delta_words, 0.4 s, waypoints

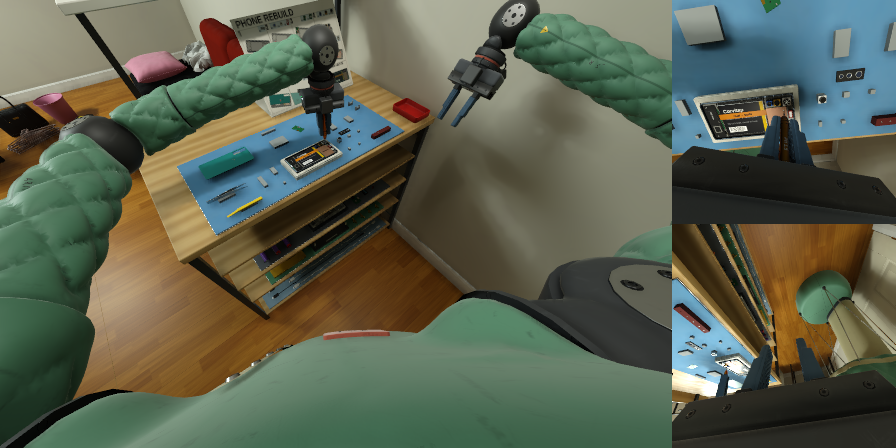R 305 349 573, -40 86 -31, 62 0 -79, 34. L -37 420 626, 1 100 -1, 95 -1 31, 12. Base. Camera 505, 0 83 55, 100 0 0

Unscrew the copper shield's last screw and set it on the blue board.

R right 0 L right 0 cw 52 close 12 B500500500
